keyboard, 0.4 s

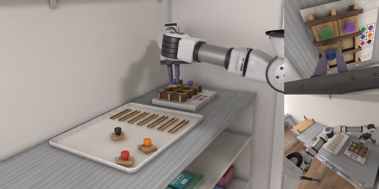R 130 345 1340, 2 99 -15, 82 -10 -57, 22. Base. Camera 435, -2 29 96, 100 6 0

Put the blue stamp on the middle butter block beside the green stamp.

> f5 w3 i1 x10
